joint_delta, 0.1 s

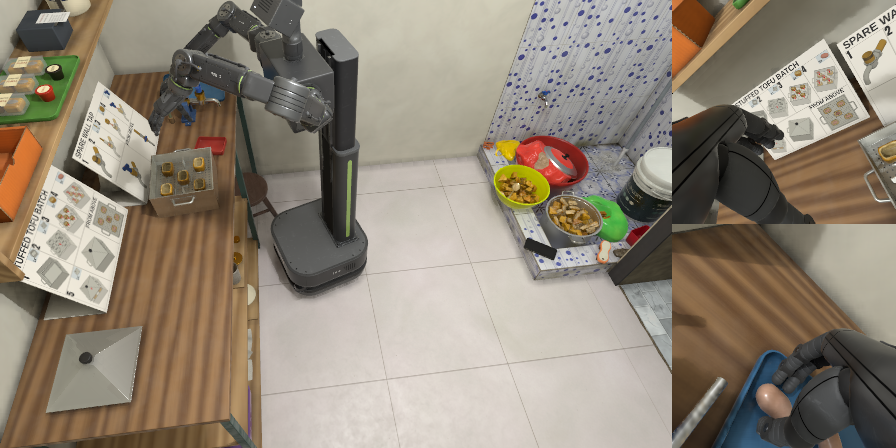R joints 91 85 -126 83 66 -21 41, 459 -578 22, 0 -1 -100, 94 -34 0, 30, tips 13 18 104, 20 60 105, 5 61 105, -8 34 56, -18 33 50. L joints 151 39 -122 108 104 -70 62, 487 141 436, 0 0 -100, -100 0 0, 81, tips 13 10 103, 18 -89 104, 3 -90 105, -11 -90 102, -24 -88 86. Torso joints 740. Base. Camera 476 1242 1266, -25 -55 -80, -91 42 0

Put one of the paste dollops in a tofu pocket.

R499498500499499500502491t500505500i500496500m500496500r499500500l500500500 B500500500
